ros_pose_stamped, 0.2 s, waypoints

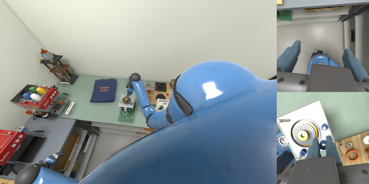R 512 -278 1043, 22 15 -96, 57 -82 1, 17. L 375 387 1025, 29 18 -94, 50 -86 -1, 94. Base. Head -38 55. Camera 87 -44 1741, 45 -35 -82, -62 -79 0
right_pose: {position: {x: 0.5123, y: -0.2782, z: 1.0428}, orientation: {x: -0.946, y: -0.296, z: -0.127, w: 0.037}}
right_gripper: {position: 0.0166}
left_pose: {position: {x: 0.3751, y: 0.3865, z: 1.0254}, orientation: {x: -0.951, y: -0.255, z: -0.167, w: 0.048}}
left_gripper: {position: 0.0940}
base: {forward: 0.0000, left: 0.0000, turn_left: 0.000}
head: {pan: -0.663, tilt: 0.960}

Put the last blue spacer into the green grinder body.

right_pose: {position: {x: 0.5134, y: -0.2470, z: 1.0560}, orientation: {x: -0.919, y: -0.369, z: -0.131, w: 0.052}}
right_gripper: {position: 0.0087}
left_pose: {position: {x: 0.3754, y: 0.3866, z: 1.0253}, orientation: {x: -0.951, y: -0.255, z: -0.167, w: 0.048}}
base: {forward: -0.0001, left: 0.0000, turn_left: 0.000}
